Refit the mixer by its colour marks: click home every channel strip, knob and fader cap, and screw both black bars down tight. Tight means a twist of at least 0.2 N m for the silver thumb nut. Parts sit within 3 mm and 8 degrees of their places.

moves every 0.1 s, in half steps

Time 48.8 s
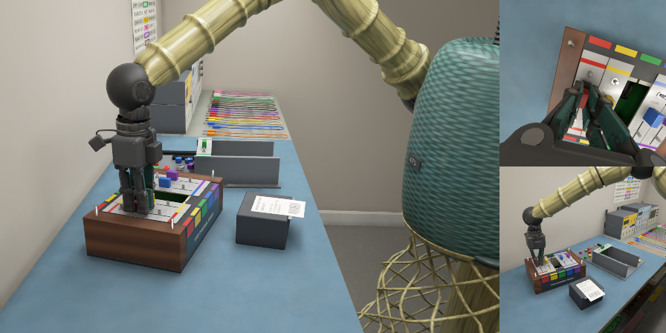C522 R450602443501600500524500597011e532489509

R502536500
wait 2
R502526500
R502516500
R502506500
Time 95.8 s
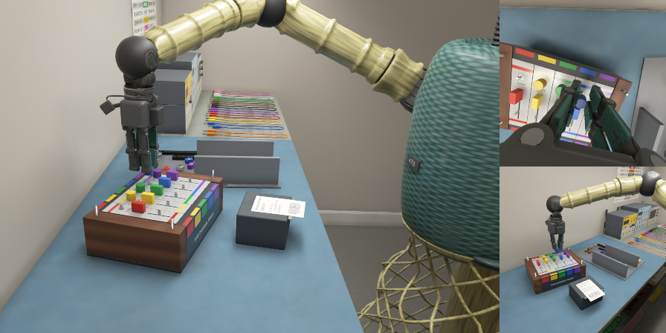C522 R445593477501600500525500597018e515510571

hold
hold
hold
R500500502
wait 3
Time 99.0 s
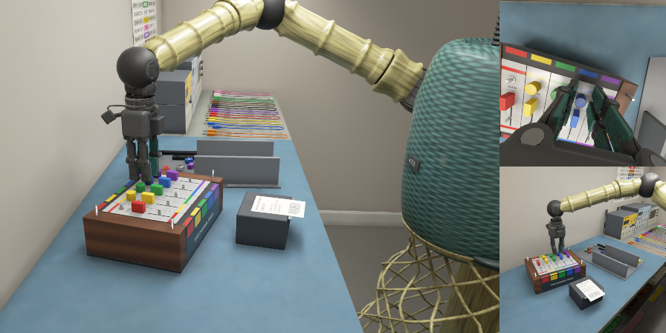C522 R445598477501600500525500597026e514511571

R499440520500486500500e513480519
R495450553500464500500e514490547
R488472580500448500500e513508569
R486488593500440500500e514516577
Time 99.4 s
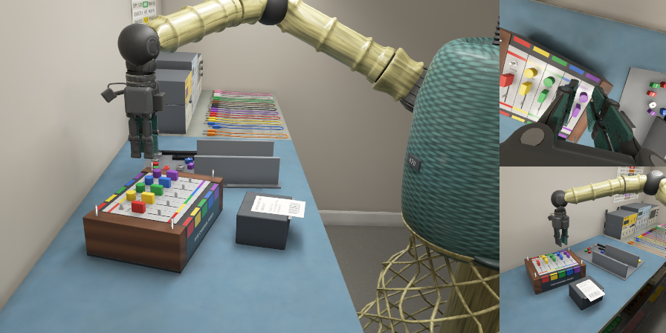C522 R445588484501600501507499600026e517509580

R488498594500438500500e514522577
R490498592500438500500e516522575
R490502592500438500500e517524570
R486504595502438500500e519526568
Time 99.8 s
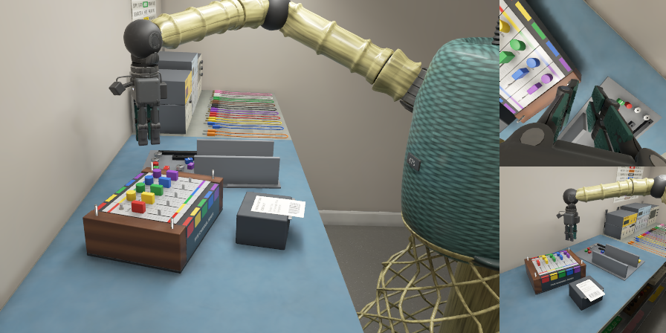C522 R441587507500600500457500590026e521514596

R486506595502438500500e521526566
R488506592500438500500e522524564
R490508592500438500500e522526562
R490514592502438500500e522528558
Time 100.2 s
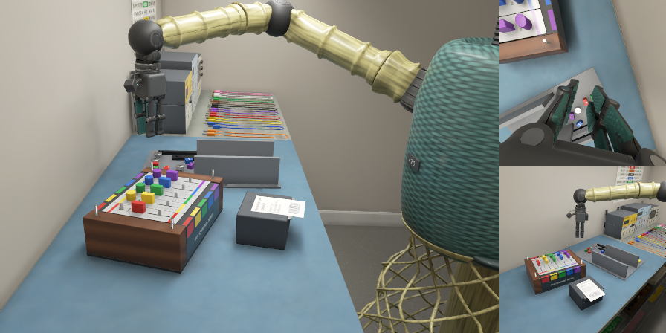C522 R439588528500600500421500561026e525520611

R488522592502438500500e523530555
R488530592500438500500e523532553
R488540590500438500500e523538551
R489554586500442502500e520542548
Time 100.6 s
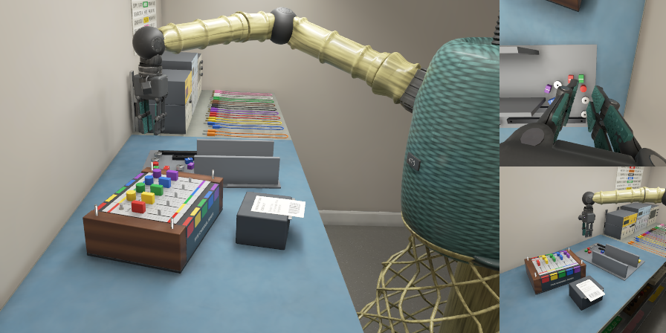C522 R436594546501600500403501524026e530527622

R491570574502450502500e515542538
R493582557502460502500e510540529
R497580537500474500500e500540516
R498566518500488500500
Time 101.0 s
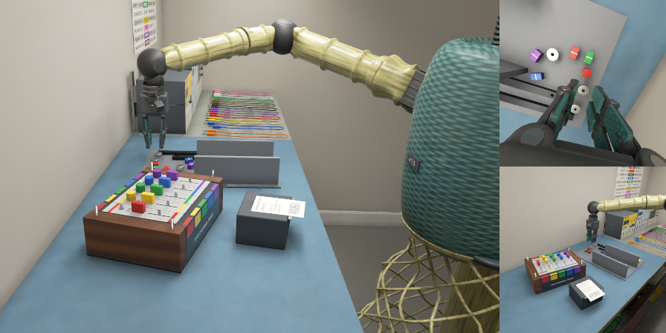C522 R434612561500600500401500489026e532536629

R499542506
R500518498
hold
hold
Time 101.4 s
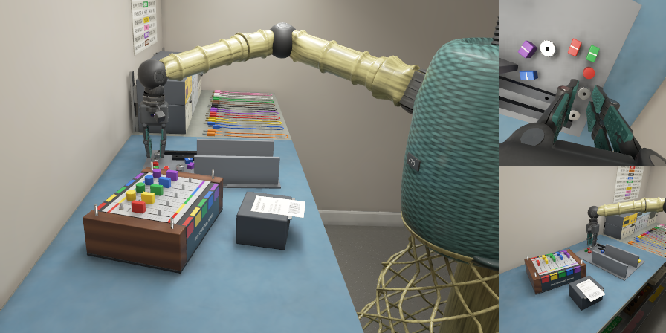C522 R434617562500600500401500487026e532538629

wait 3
R502498498
hold
hold
R496510501500498500503
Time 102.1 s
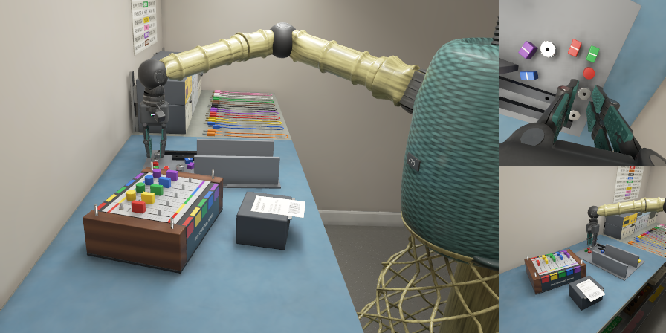C522 R434617562500600500401500487026e532538629

R494520501
R496526499
R498524498
R502514498
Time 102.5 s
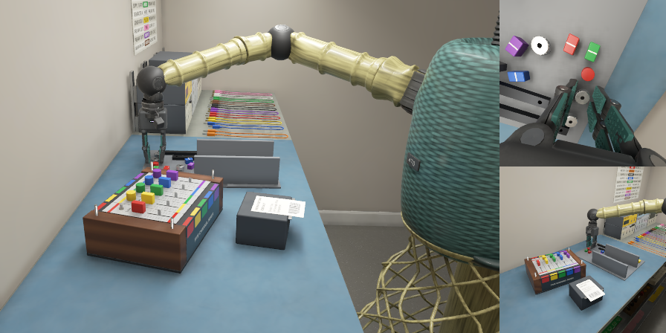C522 R433623562500600500401500486029e531540628

R502504500
hold
hold
R500500498500500500471
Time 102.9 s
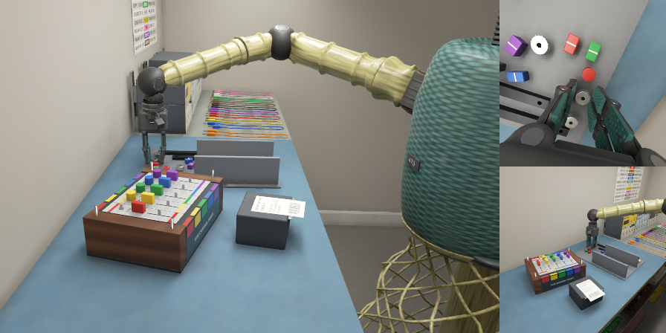C522 R433623562500600500401500486029e531540628

hold
hold
R502498500
R502494500
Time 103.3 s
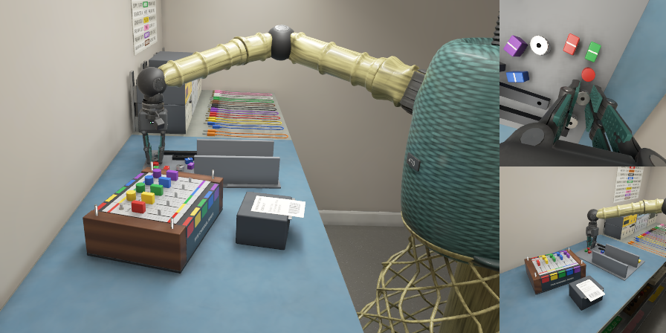C522 R433623562500600500401500486020e531540628

R502468498e502494502
R501442490e502482498
R501434462e494476485
R503444429e479474464
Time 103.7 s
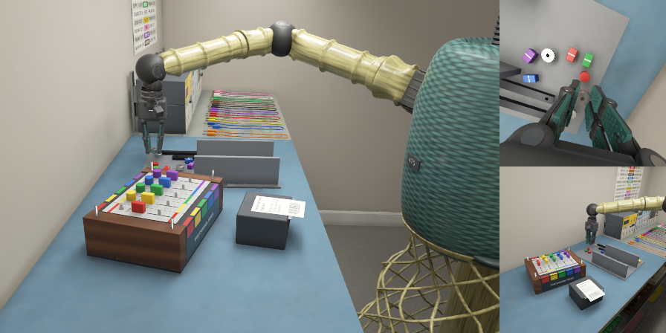C522 R434612557500600500401500486020e531537627

R504474405e469480452
R504500395e464488444
R505524399e462500442
R502538409e465512448
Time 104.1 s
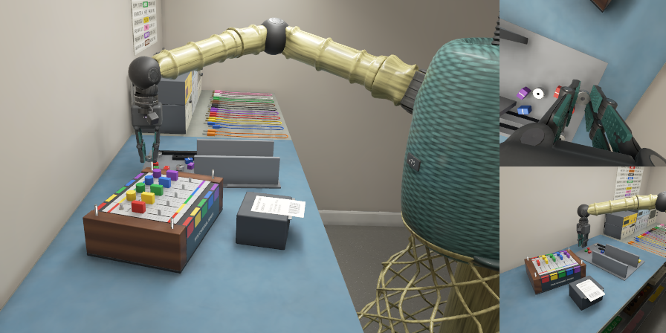C522 R434613535500600500401500486020e524534616

R502550437e473520463
R502552467e484526482
R502538488e493518495
R502520498
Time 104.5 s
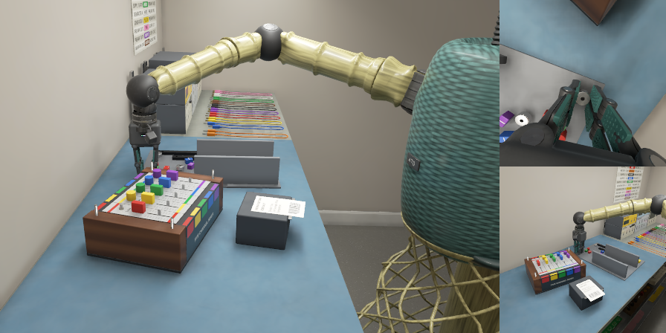C522 R435623529500600500401500486020e519539610

hold
hold
hold
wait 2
R500498500500500500510
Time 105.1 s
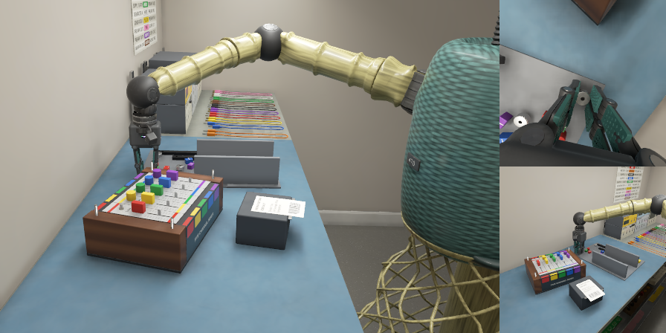C522 R435623529500600500401500486020e519539610

R500500500500500500508
hold
hold
R500494498
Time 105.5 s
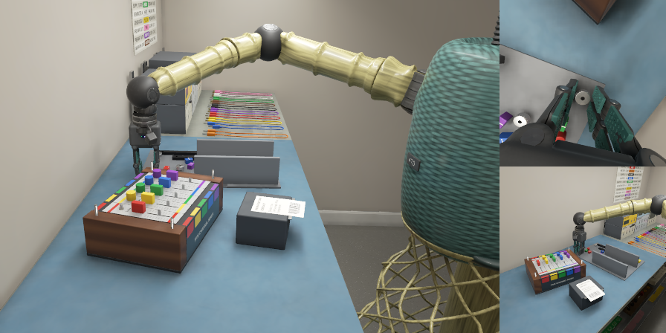C522 R435623529500600500401500486028e519539610

R500466502
R502440512500502500500
R504438544500506500500e524480533
R504460578500508500500e533494552
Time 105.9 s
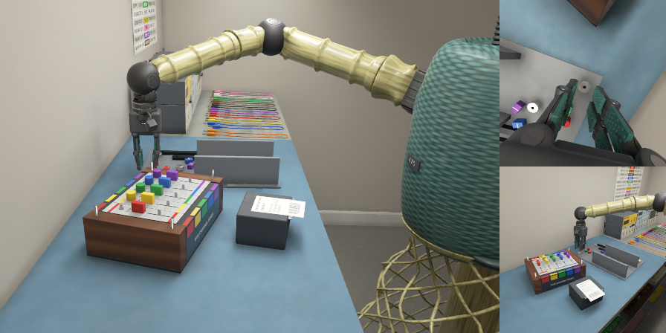C522 R435613533500600500401500488028e522535613

R501488603500508500500e538502562
R503510602500508500500e536510558
R503528572500508500500e523514539
R501534542e511516521
